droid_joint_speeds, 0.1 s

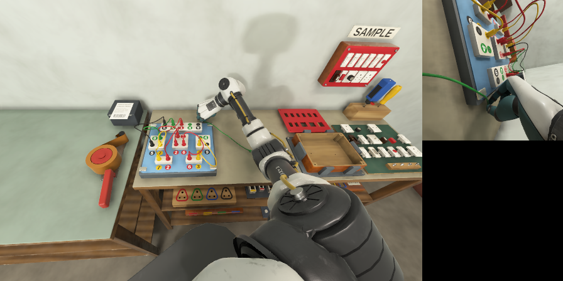R joints 36 39 77 74 -87 -98, 568 -404 30, 46 -3 -89, 7 100 0, 0, tips 15 38 124, 16 53 126, 6 44 68, -10 42 60, -21 40 54. Torso joints 284. Base. Head -38 46. Camera 97 -54 578, 48 -42 -77, -61 -79 5

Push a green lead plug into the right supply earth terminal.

[0.02, -0.02, -0.03, -0.02, 0.00, -0.02, 1.00, 0.000, 0.000, 0.000, 0.000, 0.000, 0.000, 0.000, 0.000, 0.000, 0.000, 0.000, 0.000, 0.000, 0.000, 0.000, 0.000, 0.000, 0.000, 0.00, 0.00, 0.00]
